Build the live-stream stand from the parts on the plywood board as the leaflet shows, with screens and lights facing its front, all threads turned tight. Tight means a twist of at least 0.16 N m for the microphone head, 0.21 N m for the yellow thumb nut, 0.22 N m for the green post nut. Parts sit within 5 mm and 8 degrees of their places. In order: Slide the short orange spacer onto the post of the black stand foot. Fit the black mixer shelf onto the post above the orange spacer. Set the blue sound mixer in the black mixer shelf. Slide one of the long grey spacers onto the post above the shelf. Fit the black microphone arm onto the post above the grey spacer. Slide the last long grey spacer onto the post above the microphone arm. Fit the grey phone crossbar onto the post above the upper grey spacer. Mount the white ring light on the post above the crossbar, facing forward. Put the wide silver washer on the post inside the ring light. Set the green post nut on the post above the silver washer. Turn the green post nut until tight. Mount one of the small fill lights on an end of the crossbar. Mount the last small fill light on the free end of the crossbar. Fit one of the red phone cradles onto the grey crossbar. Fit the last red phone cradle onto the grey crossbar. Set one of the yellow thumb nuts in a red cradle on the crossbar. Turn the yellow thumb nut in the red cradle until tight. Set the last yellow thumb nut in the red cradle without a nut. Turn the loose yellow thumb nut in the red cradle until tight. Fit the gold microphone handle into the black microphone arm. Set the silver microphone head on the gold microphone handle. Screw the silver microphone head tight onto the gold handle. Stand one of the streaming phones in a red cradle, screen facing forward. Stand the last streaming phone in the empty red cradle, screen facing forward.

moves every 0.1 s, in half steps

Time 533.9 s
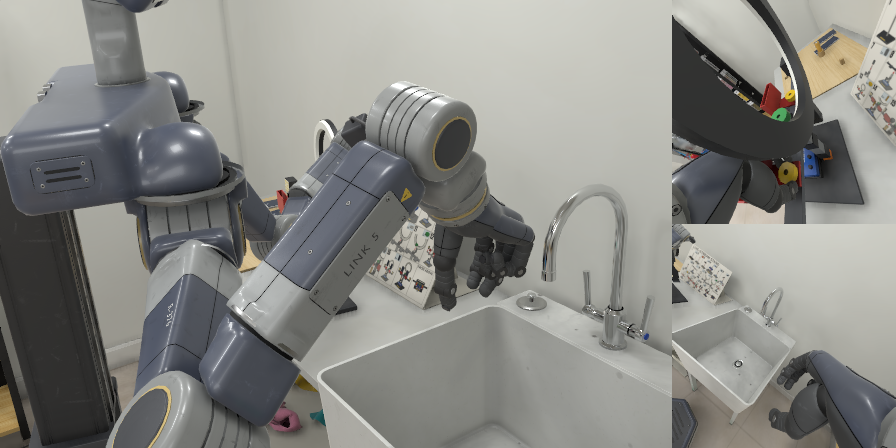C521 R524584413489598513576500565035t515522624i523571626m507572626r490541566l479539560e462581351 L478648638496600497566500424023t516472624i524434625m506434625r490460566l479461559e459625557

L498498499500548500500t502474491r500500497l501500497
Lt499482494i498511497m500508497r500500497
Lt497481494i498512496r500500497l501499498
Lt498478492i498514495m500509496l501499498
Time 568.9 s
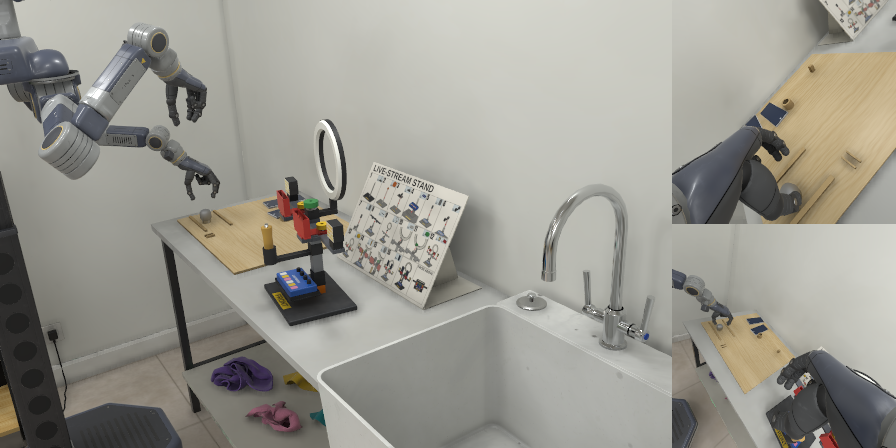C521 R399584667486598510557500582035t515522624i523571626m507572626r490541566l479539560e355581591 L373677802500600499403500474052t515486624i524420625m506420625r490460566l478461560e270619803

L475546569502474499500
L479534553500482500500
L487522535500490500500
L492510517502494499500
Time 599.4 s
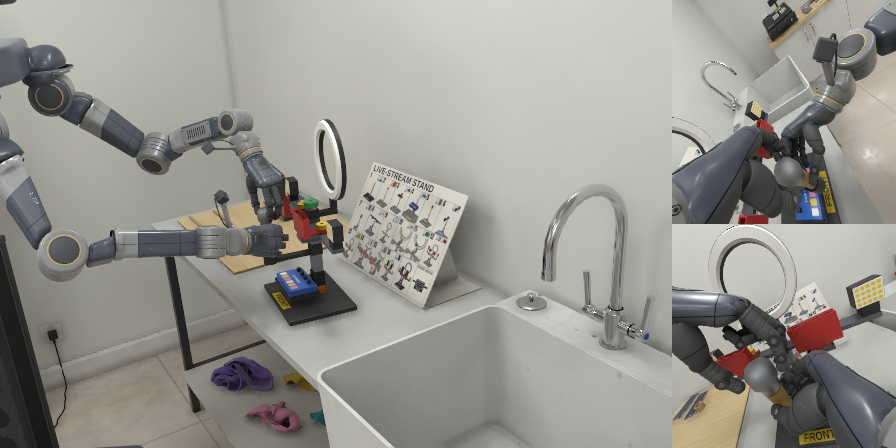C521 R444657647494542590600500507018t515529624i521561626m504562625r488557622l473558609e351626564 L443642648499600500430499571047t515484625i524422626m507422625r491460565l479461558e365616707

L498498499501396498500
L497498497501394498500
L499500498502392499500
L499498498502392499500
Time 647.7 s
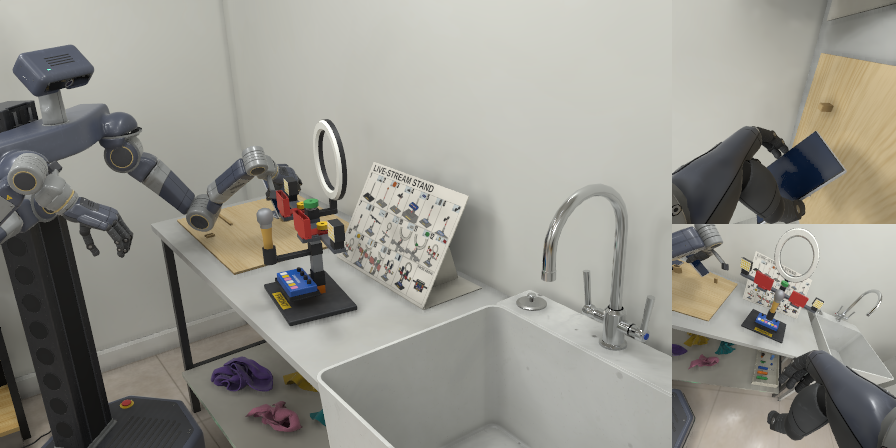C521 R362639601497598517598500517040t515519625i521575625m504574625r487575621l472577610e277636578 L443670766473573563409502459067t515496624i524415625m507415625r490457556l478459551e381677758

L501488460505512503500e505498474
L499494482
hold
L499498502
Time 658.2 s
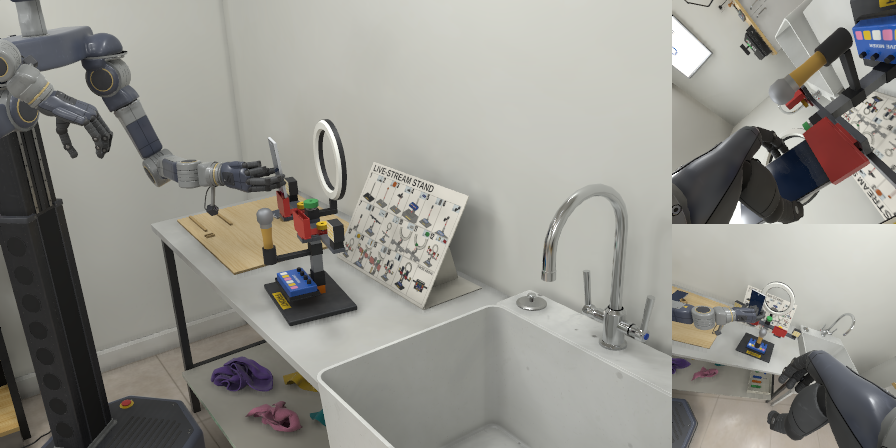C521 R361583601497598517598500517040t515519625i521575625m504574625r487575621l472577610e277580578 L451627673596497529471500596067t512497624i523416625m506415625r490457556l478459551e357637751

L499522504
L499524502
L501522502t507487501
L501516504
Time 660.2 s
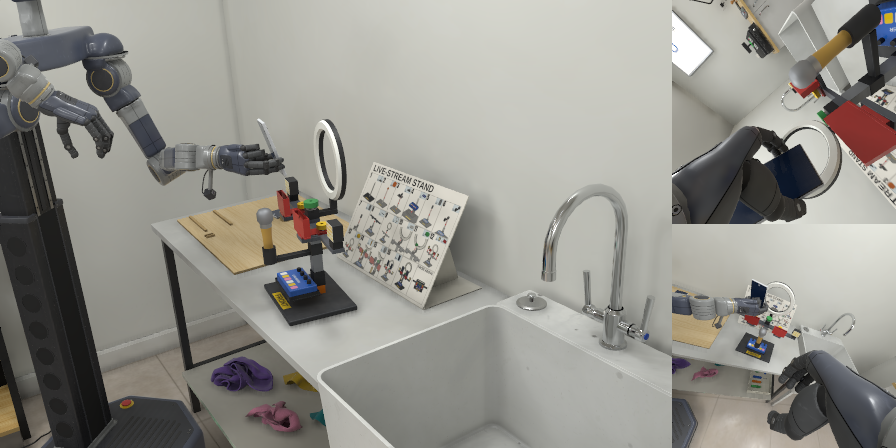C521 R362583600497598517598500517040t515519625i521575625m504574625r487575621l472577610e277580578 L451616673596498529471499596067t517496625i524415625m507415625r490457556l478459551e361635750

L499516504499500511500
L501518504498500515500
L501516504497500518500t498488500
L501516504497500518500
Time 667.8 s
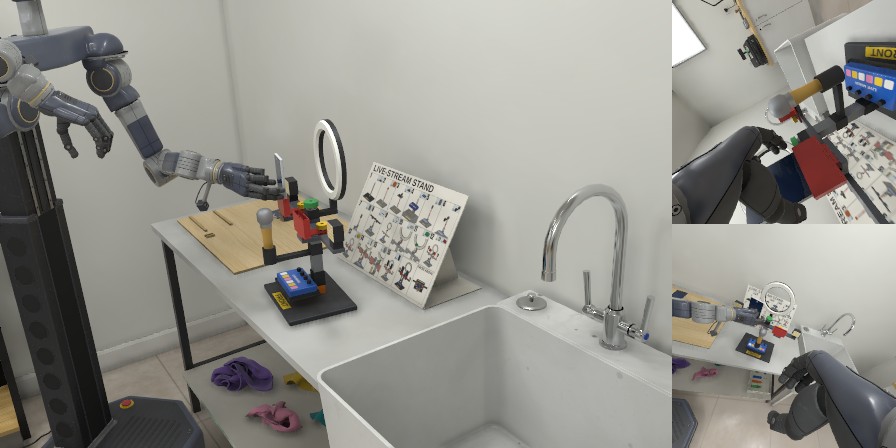C521 R362583601497598517598500517040t515519625i521575625m504574625r487575621l472577610e277580578 L448634672594522527473498596080t515501624i524406626m506406625r490460566l478461559e358637751

L462490492
L458490491
L465490493
L474492497
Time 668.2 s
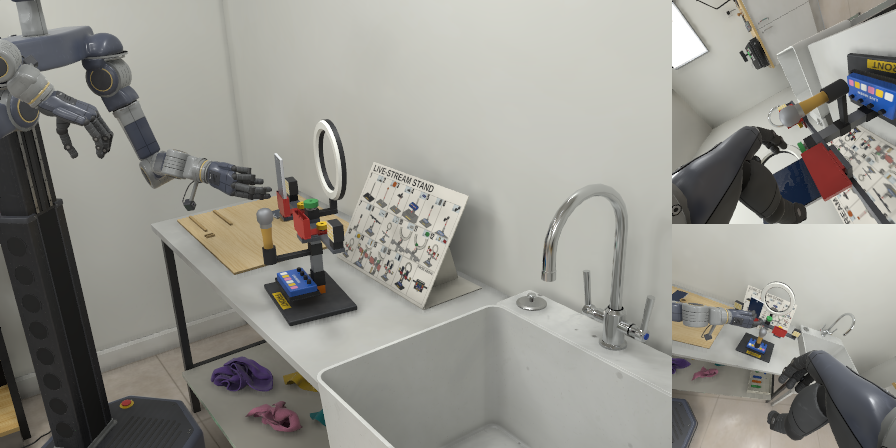C521 R361583600497598517598500517040t515519625i521575625m504574625r487575621l472577610e277580578 L440632670594521527473498596080t515501624i524406626m506406625r490460566l478461559e355638750

L485496500
hold
hold
L498498501
Le521494509
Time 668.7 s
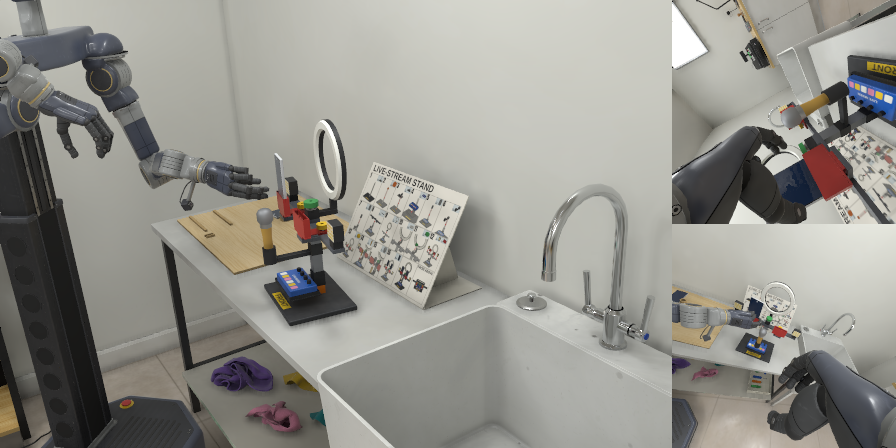C521 R362583601497598517598500517040t515519625i521575625m504574625r487575621l472577610e277580578 L439632670594521527473498596080t515501624i524406626m506406625r490460566l478461559e354638750

Le541484520
Le553478525
Le561472525
Le567464523
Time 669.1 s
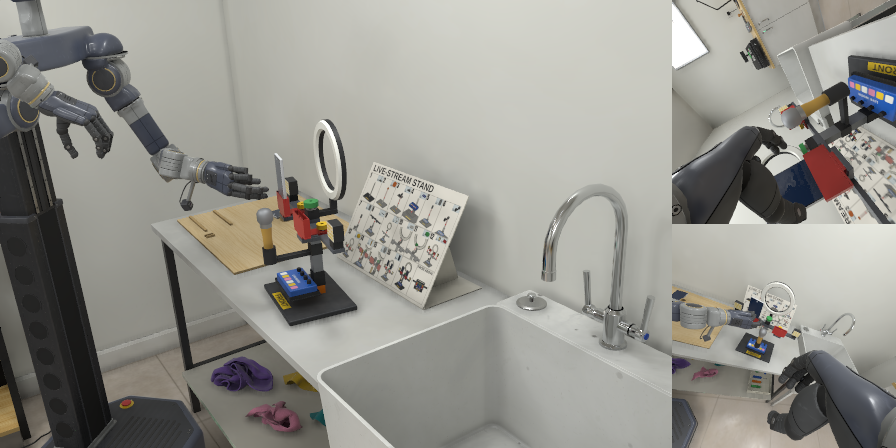C521 R362583601497598517598500517040t515519625i521575625m504574625r487575621l472577610e277580578 L439632670594521527473498596080t515501624i524406626m506406625r490460566l478461559e364633755

Le568456521
Le571450516
Le572446511
Le568440506
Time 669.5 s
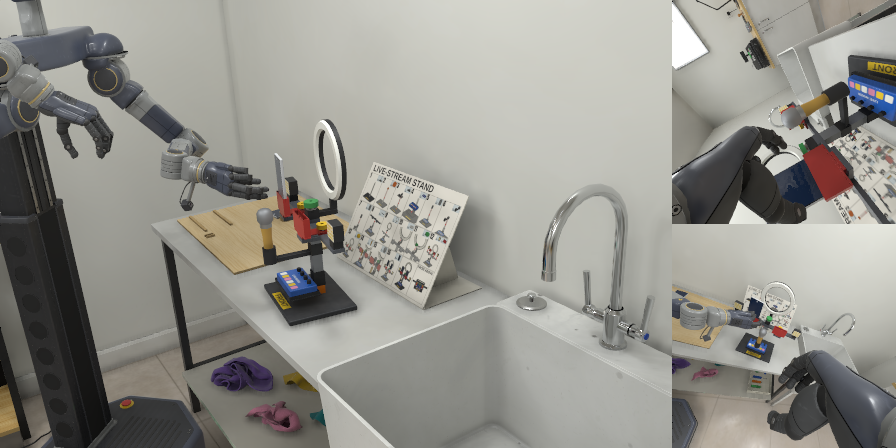C521 R361583600497598517598500517040t515519625i521575625m504574625r487575621l472577610e277580578 L439632670594521527473498596080t515501624i524406626m506406625r490460566l478461559e380623759

Le566434500
Le562430493
Le556426486
Le552422479
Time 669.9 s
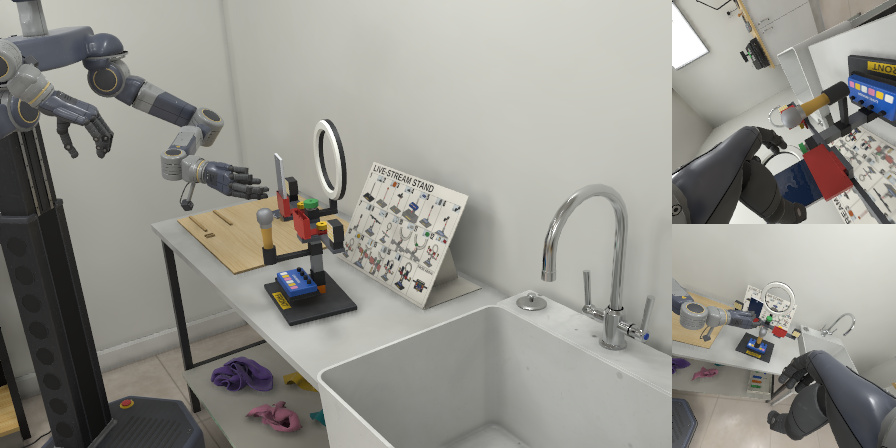C521 R362583601497598517598500517040t515519625i521575625m504574625r487575621l472577610e277580578 L439632670594521527473498596080t515501624i524406626m506406625r490460566l478461559e393608758

Le547422475
Le541420468
Le534420464
Le526422460
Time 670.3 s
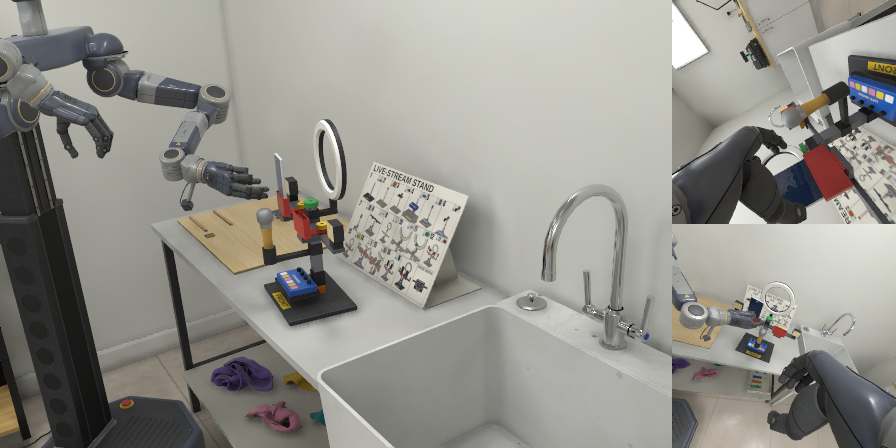C521 R362583600497598517598500517040t515519625i521575625m504574625r487575621l472577610e277580578 L439632670594521527473498596080t515501624i524406626m506406625r490460566l478461559e402590752

Le518434462
hold
hold
hold
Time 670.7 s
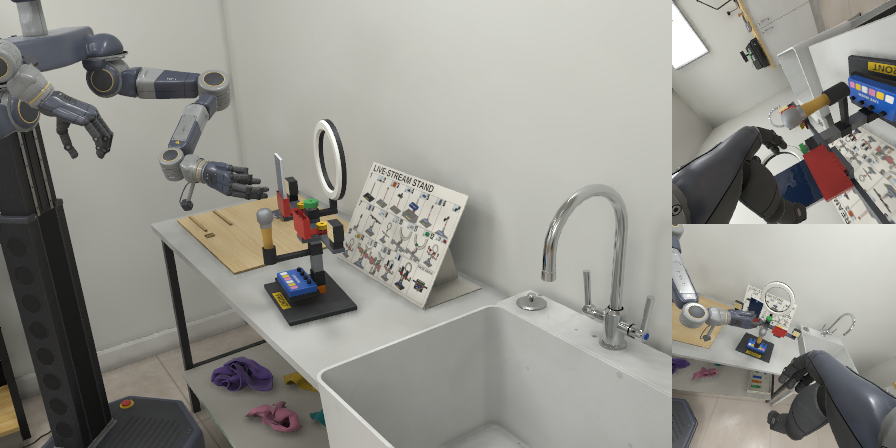C521 R361583600497598517598500517040t515519625i521575625m504574625r487575621l472577610e277580578 L439632670594521527473498596080t515501624i524406626m506406625r490460566l478461559e405581747

L495500518499494502500t500502500i500497500m500498500
L490500532497488505500e500500506
L486500545498480507500e498506509
L483500552496474507500e497514513
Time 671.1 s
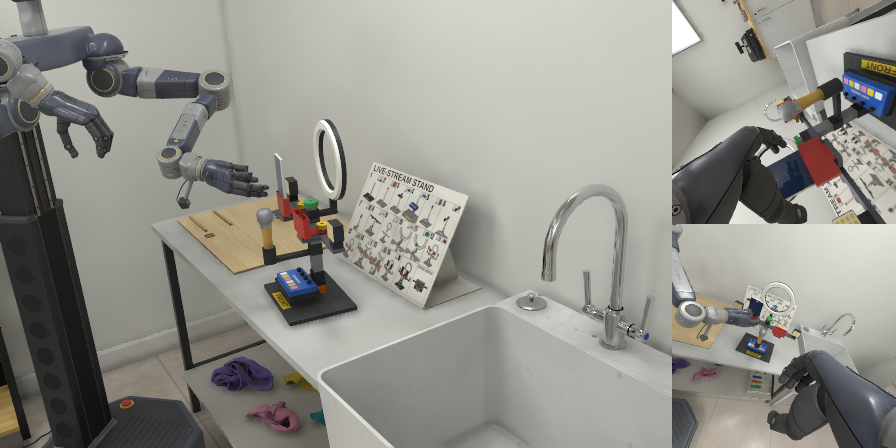C521 R362583601497598517598500517040t515519625i521575625m504574625r487575621l472577610e277580578 L437632676590525535465498594084t515503624i524403626m506404625r490460566l478461559e405582749

L484500554494470510500
L486500554495468512500
L487500551494466510500
L487500549492466510500
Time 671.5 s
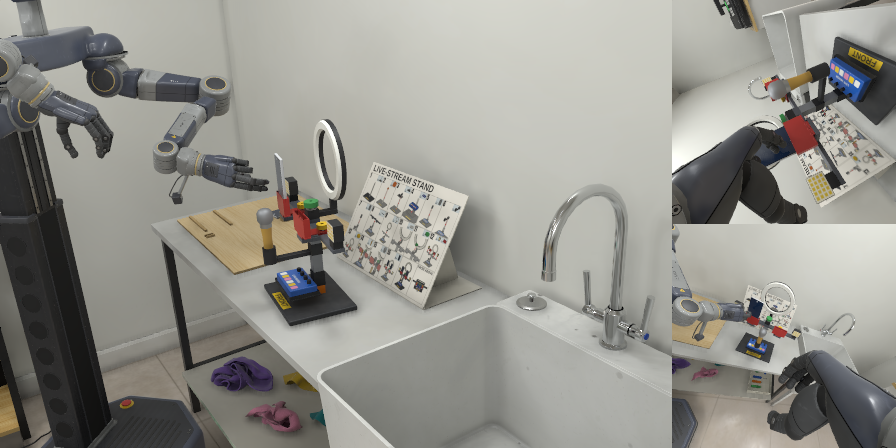C521 R361583601497598517598500517040t515519625i521575625m504574625r487575621l472577610e277580578 L434633688578534553444499583085t515503624i524403626m506404625r490460566l478461559e403587751

L488498547492466510500
L488500545492464508500
L489500544490464509500e494516502
L489500544490466509500
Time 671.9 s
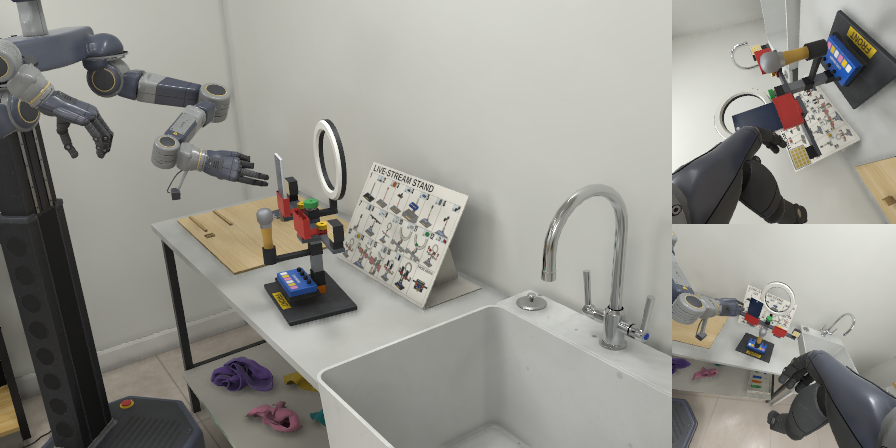C521 R361583600497598517598500517040t515519625i521575625m504574625r487575621l472577610e277580578 L431633698558543569424498565085t515503624i524403626m506404625r490460566l478461559e402591753

L491498542489466507500
L491500542489466505500
L490500540489468505500e498504507
L492500538489470505500e523434494
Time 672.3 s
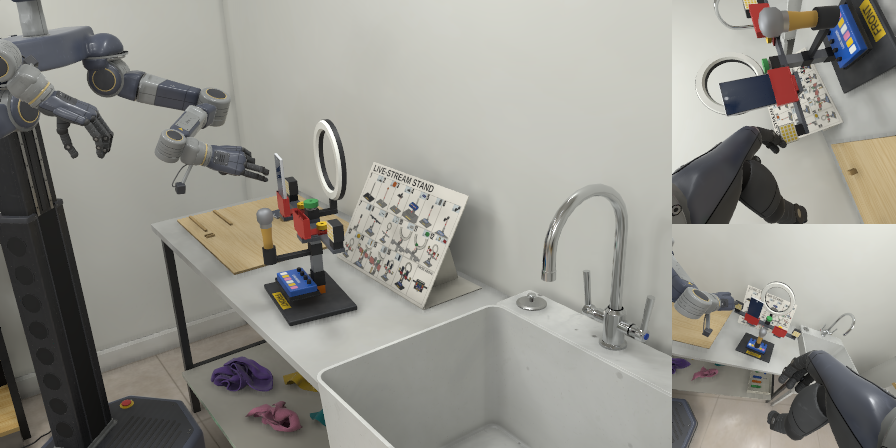C521 R362583601497598517598500517040t515519625i521575625m504574625r487575621l472577610e277580578 L428634707537552577410499544085t515503624i524403626m506404625r490460566l478461559e401594755

L493498541489468505500e528410490
L492496546488466503500e518426497
L490500546487466504500e510446506
L490500546486466502500e505458511
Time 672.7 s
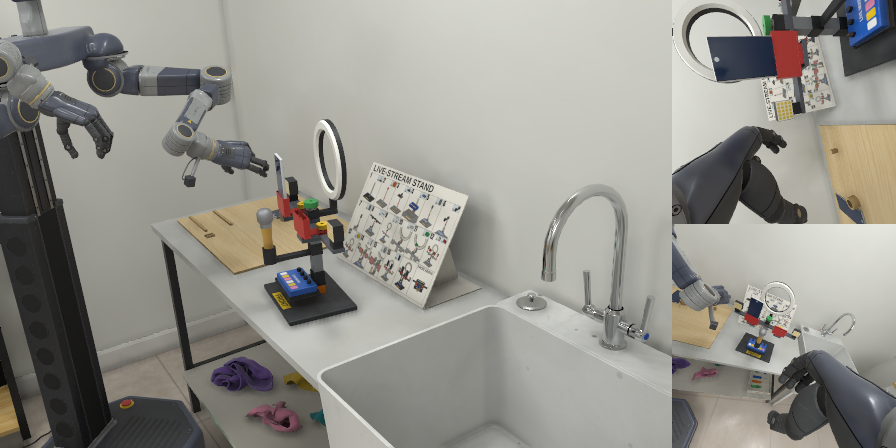C521 R362584600497598517598500517040t515519625i521575625m504574625r487575621l472577610e277580578 L426634717516560578402499521085t515503624i524403626m506404625r490460566l478461559e405578755

L488498547488466501500e501472520
L489498549488466501500e500474523
L489500551486466502500e498476530
L489500551485466500500e496478536
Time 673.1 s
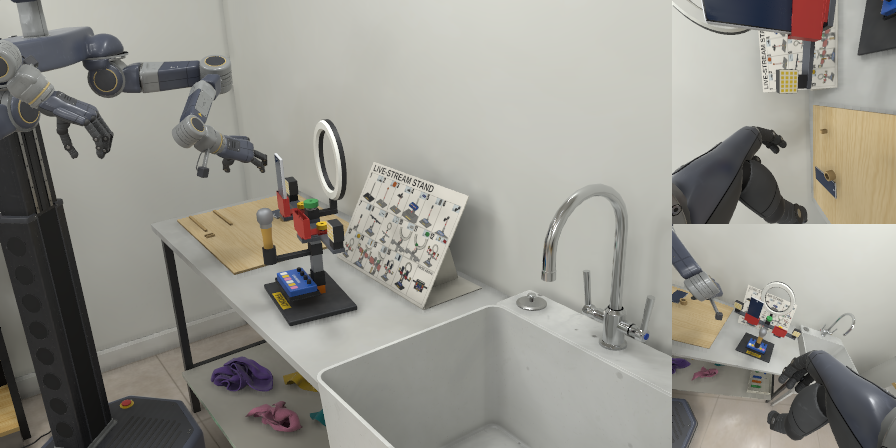C521 R361583601497598517598500517040t515519625i521575625m504574625r487575621l472577610e277580578 L423635727495568573400499495085t515503624i524403626m506404625r490460566l478461559e405571761

L488500553487466497500e494472539
L485500558489466497500e494466539
L484500561489468497500e490458538
L484502561489472497500e487454537
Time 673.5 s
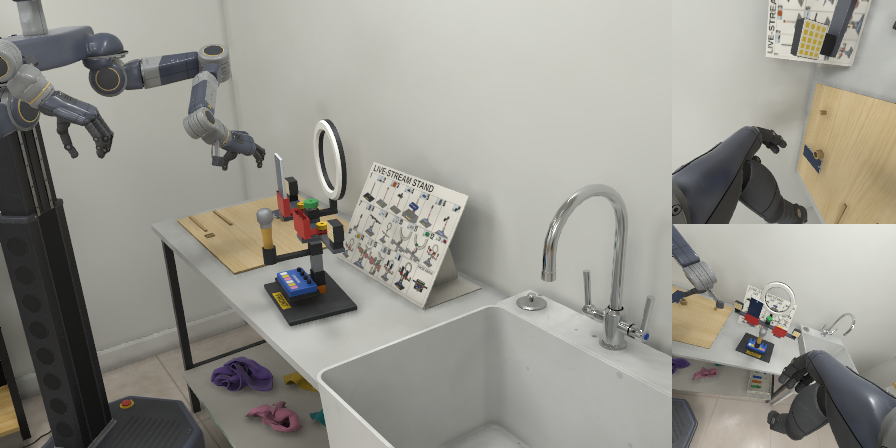C521 R362583601497598517598500517040t515519625i521575625m504574625r487575621l472577610e277580578 L419635739480575563405500470085t515503624i524403626m506404625r490460566l478461559e403564769

L486502554491478498500e487456528
L488500541496484499500e490462517
L492500523498492499500e494478510
hold
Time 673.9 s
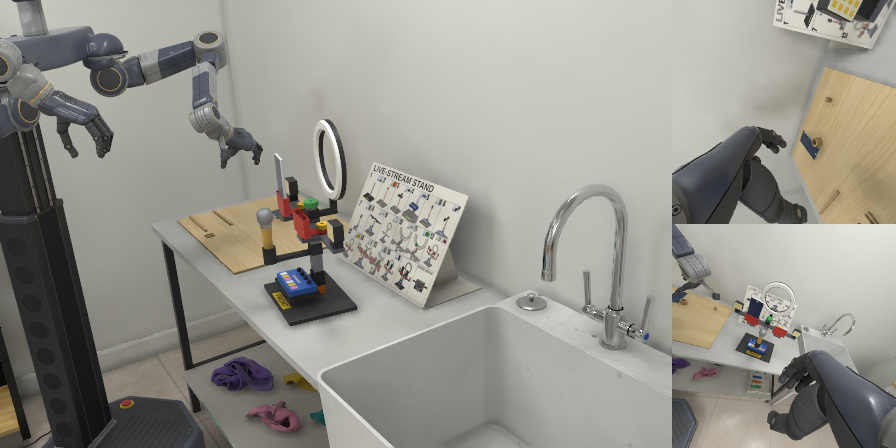C521 R361583601497598517598500517040t515519625i521575625m504574625r487575621l472577610e277580578 L417636747473578557409499458085t515503624i524403626m506404625r490460566l478461559e401556774

L499500502
hold
L499498502
hold
B502498500
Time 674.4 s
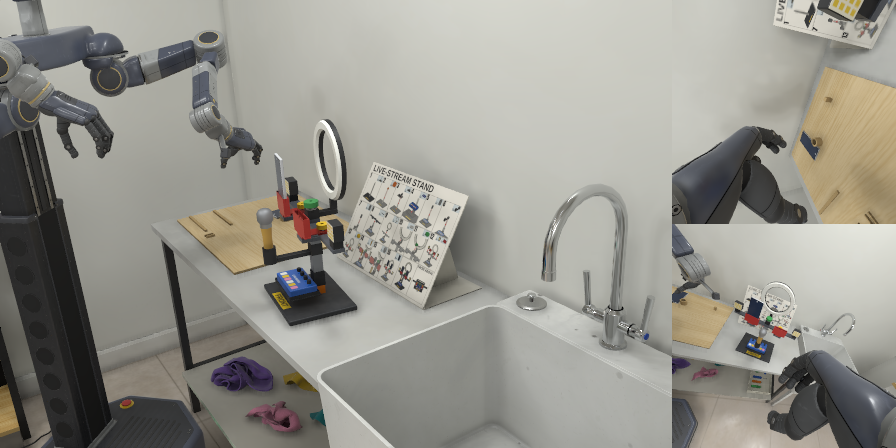C521 R362583601497598517598500517040t515519625i521575625m504574625r487575621l472577610e277580578 L417636747473578557409499458085t515503624i524403626m506404625r490460566l478461559e401556774

B510490499
B521480499
B530471498
B533467498
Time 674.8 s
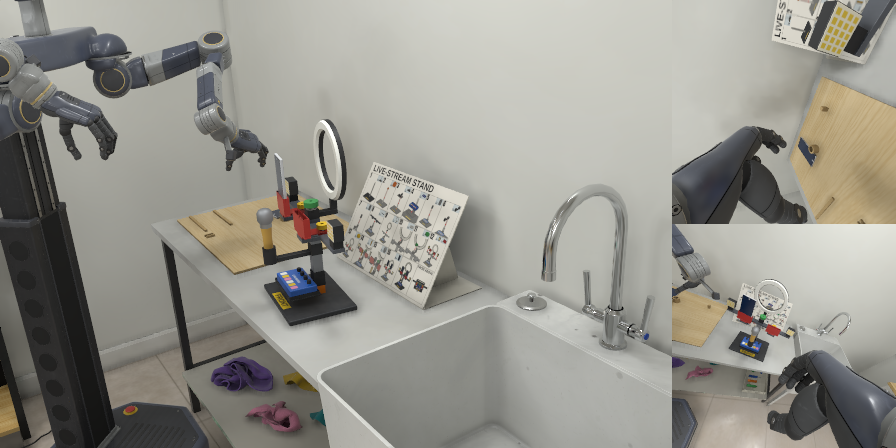C521 R368583590497599517599500517040t515519625i521575625m504574625r487575621l472577610e282580569 L423636736474578557409499459085t515503624i524403626m506404625r490460566l478461559e407556764

B530470498
B522479499
B510490499
hold
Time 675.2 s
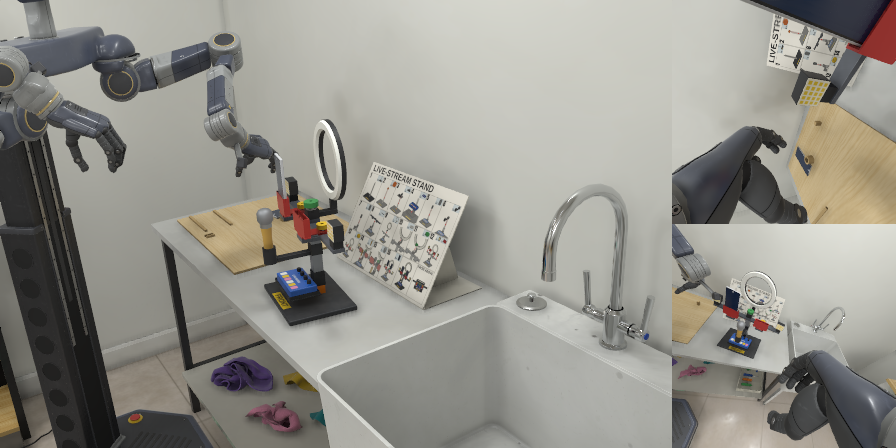C521 R374584577497598518599500517040t515519625i521575625m504574625r487575621l472577610e288580557 L431636723473577558409499459085t515503624i524403626m506404625r490460566l478461559e414556752

hold
hold
hold
L508502485
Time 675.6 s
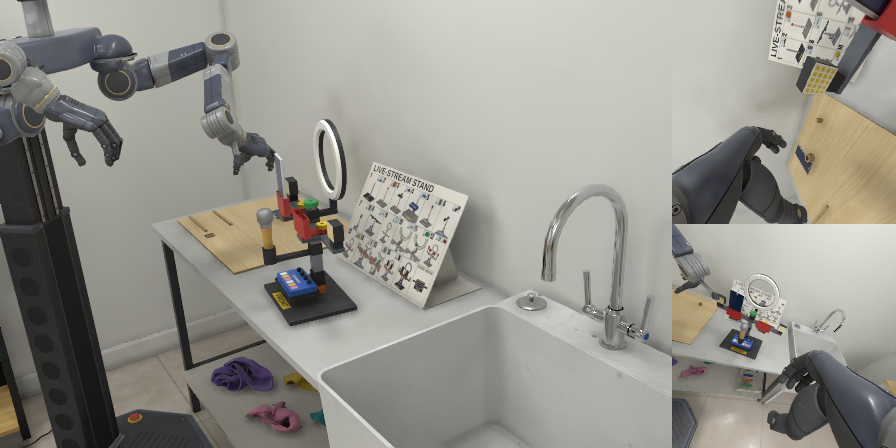C521 R373583580497599517599500517040t515519625i521575625m504574625r487575621l472577610e288580558 L429636726474578557409499459085t515503624i524403626m506404625r490460566l478461559e414556753

hold
hold
hold
hold
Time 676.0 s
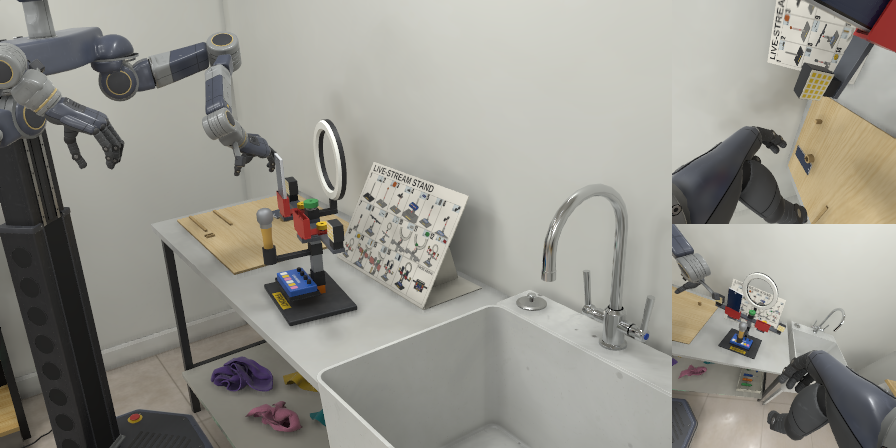C521 R373583579497598517599500517040t515519625i521575625m504574625r487575621l472577610e288580557 L429636725474578557409499459085t515503624i524403626m506404625r490460566l478461559e414556752

R497498505
R502504499 L500504500
R501514498e504512499 L501514498e501514498
R500524500e502524499 L499524498e499526498
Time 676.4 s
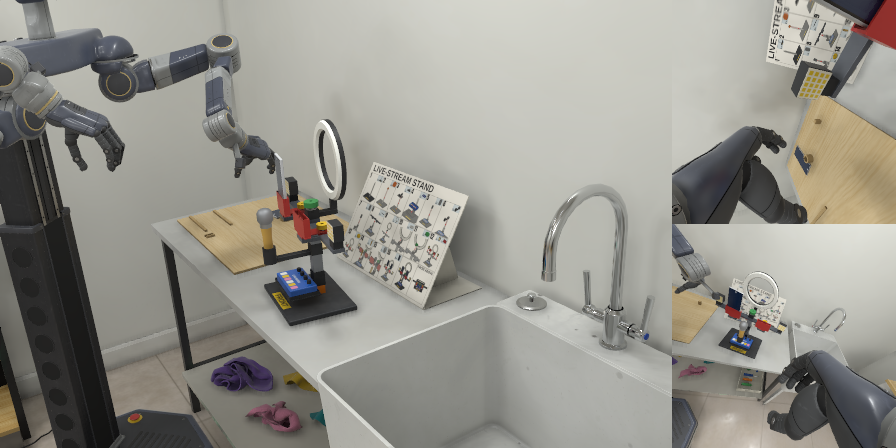C521 R373586579497598517599500517040t515519625i521575625m504574625r487575621l472577610e288581558 L430638725474578557409499459085t515503624i524403626m506404625r490460566l478461559e414557752

R497532503e502534499 L498532501e500534500
R495538504e500540500 L497538503e500540500
R497546503e500546500 L497548505e501548498
R499548502e502548499 L499550502e501550498
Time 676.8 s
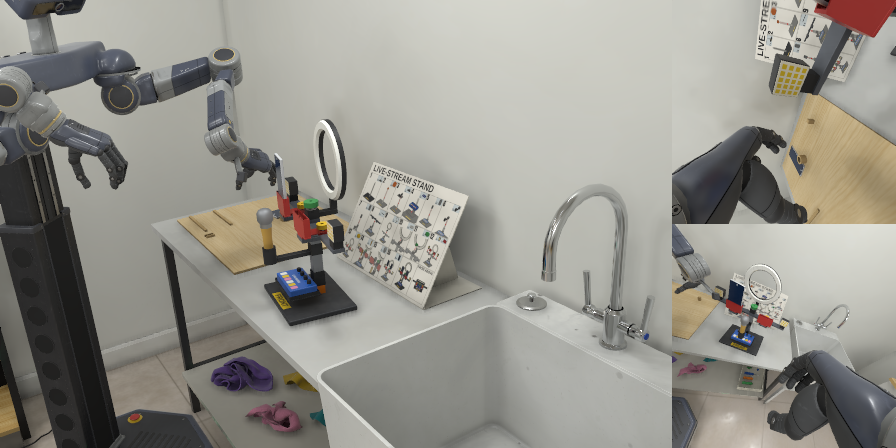C521 R373595579497598517599500517040t515519625i521575625m504574625r487575621l472577610e288590558 L429648725474578557409499459085t515503624i524403626m506404625r490460566l478461559e414566752

R499546502e502546499 L500546500e501546498
R499546502e502546499 L498544501e502544499
R499542502e502544499 L499544502e500544500
R497540503e502542499 L497542503e500544500
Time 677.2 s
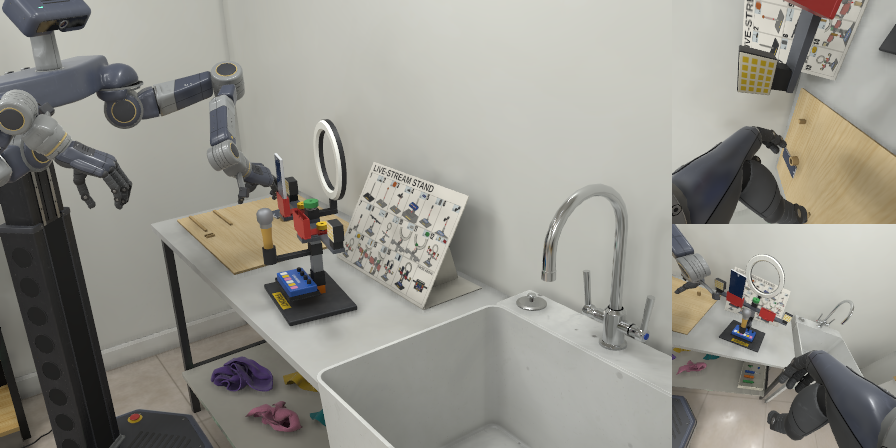C521 R373606579497598517599500517040t515519625i521575625m504574625r487575621l472577610e288601558 L430658725474578557409499459085t515503624i524403626m506404625r490460566l478461559e414577752

R497538503e502538499 L499538502e500540500
R499536502e502536499 L499534502e500536500
R499534502e502534499 L499534502e500536500
R499530502e503532497 L499532502e500534500
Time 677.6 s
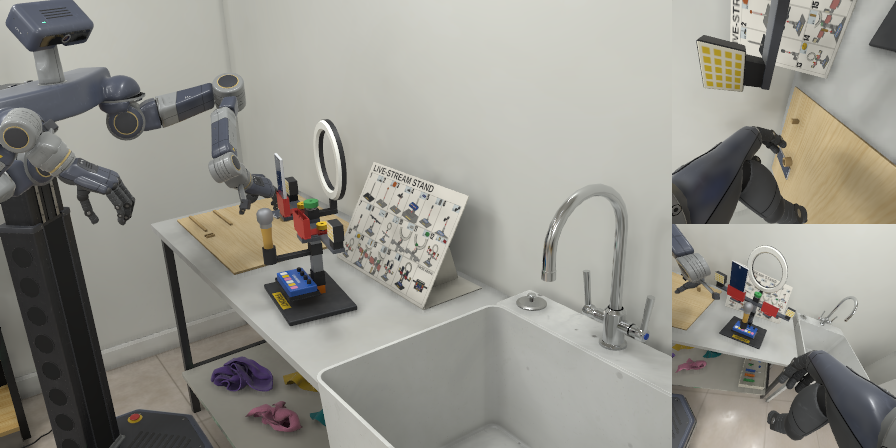C521 R373614579497598517599500517040t515519625i521575625m504574625r487575621l472577610e288609558 L429666725474578557409499459085t515503624i524403626m506404625r490460566l478461559e414585752

R498534501e501536498 L499536502e499538498
R498542501e502542499 L498544501e501544498
R499540502e502542499 L498540501e501542498
R499534502e502536499 L499534502e500536500
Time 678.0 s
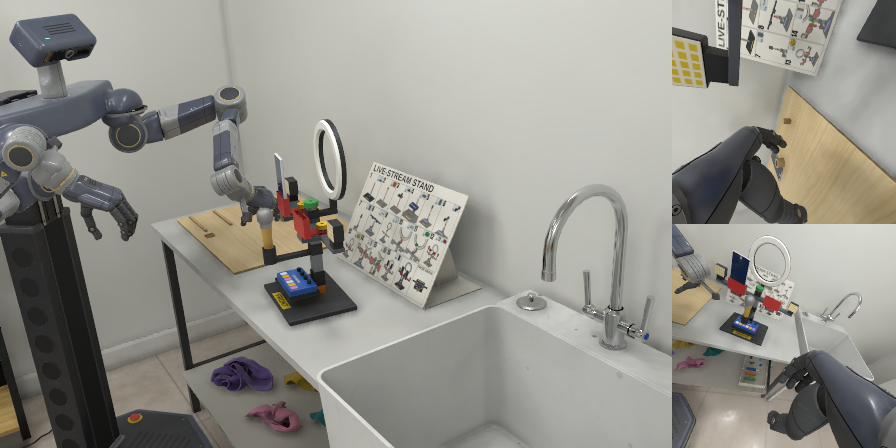C521 R373622579497598517599500517040t515519625i521575625m504574625r487575621l472577610e288618558 L430675725474578557409499459085t515503624i524403626m506404625r490460566l478461559e414594752

R497532503e502532499 L499532502e500534500
R497534503e502534499 L499534502e499534498
R499536502e502536499 L498536501e499538498
R499536502e502536499 L498536501e500538500
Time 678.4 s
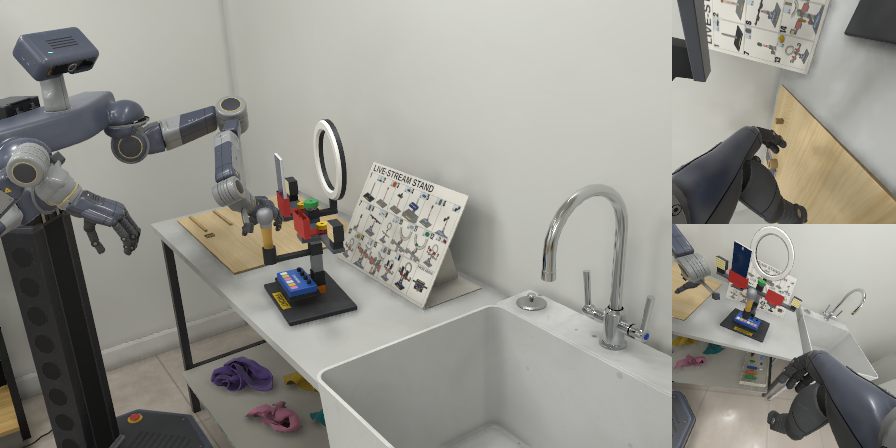C521 R373630579497598517599500517040t515519625i521575625m504574625r487575621l472577610e288626558 L429683725474578557409499459085t515503624i524403626m506404625r490460566l478461559e414602752

R499534502e502534499 L499536502e500536500
R498532501e502534499 L499534502e500534500
R498530501e501532498 L498532501e500534500
R499526502e503530495 L498526501e498532501
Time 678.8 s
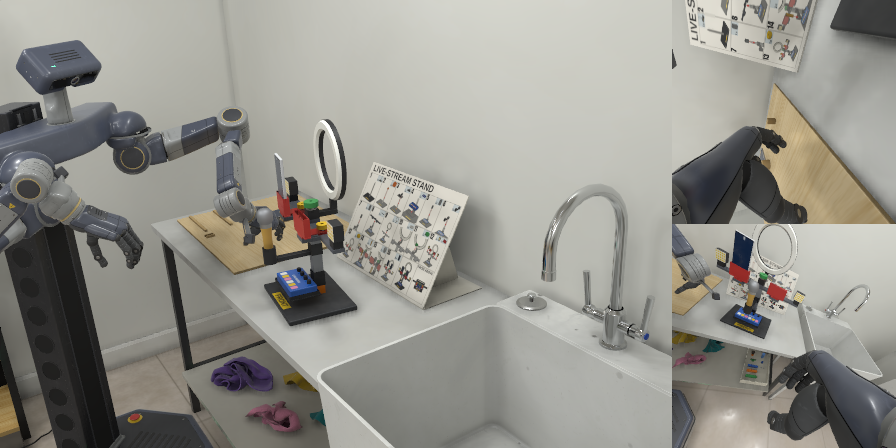C521 R373638579497598517599500517040t515519625i521575625m504574625r487575621l472577610e288633558 L429690725474578557409499459085t515503624i524403626m506404625r490460566l478461559e414609752

R499518502e505522496 L499518502e498522501
L499508502e499510498
hold
hold
hold
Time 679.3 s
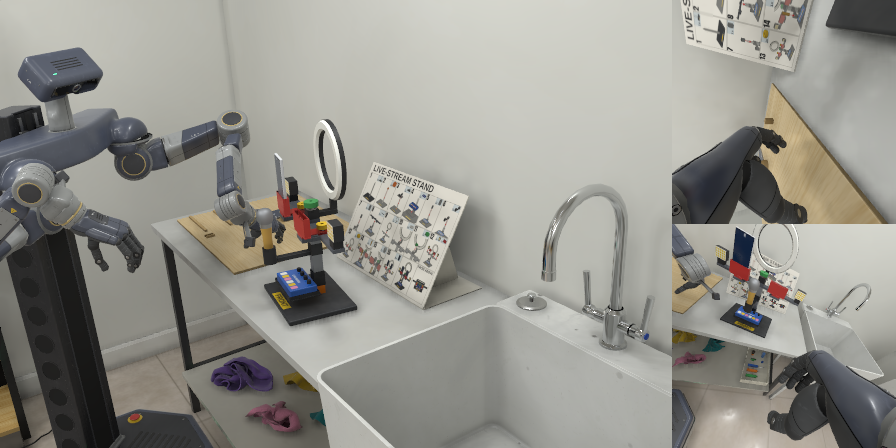C521 R373639579497598517599500517040t515519625i521575625m504574625r487575621l472577610e289636557 L429692725474578557409499459085t515503624i524403626m506404625r490460566l478461559e414612752

hold
L503498518498496499500e494484510
L507494540496490499500e486464518
L508492560495482497500e478468539
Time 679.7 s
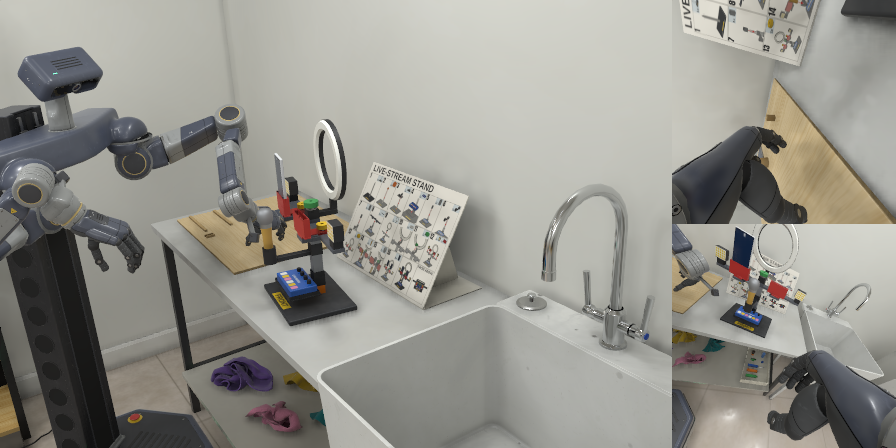C521 R373639579497598517599500517040t515519625i521575625m504574625r487575621l472577610e289636557 L431691730471579554411499454085t515503624i524403626m506404625r490460566l478461559e413608754

L508492573492474494500e468480559
L509492578490470492500e462484566
L509490578490468492500e458500572
L508492575490468492500e457514568
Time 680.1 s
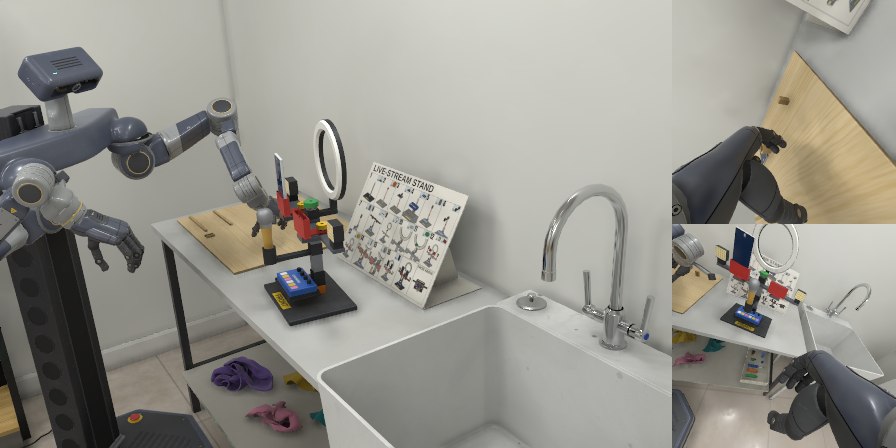C521 R373639579497598517599500517040t515519625i521575625m504574625r487575621l472577610e289636557 L432689747464584540424499435085t515503624i524403626m506404625r490460566l478461559e404605768

L509492570491466490500e458514559
L508492566491466490500e461512548
L507492564493466489500e462510544
L506494560493468489500
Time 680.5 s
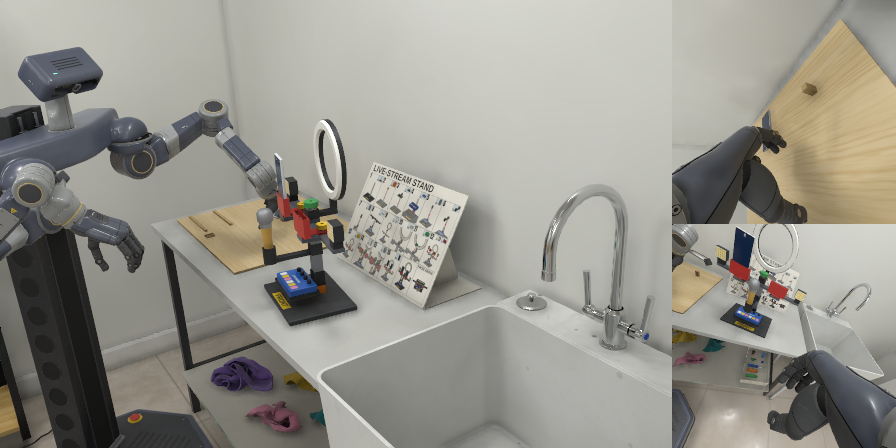C521 R373639579497598517599500517040t515519625i521575625m504574625r487575621l472577610e289636557 L434688760462589525444499417085t515503624i524403626m506404625r490460566l478461559e395608780

L506494559492468488500
L504494559494466487500
L503492557496466487500
L503492557497466488500e478500517
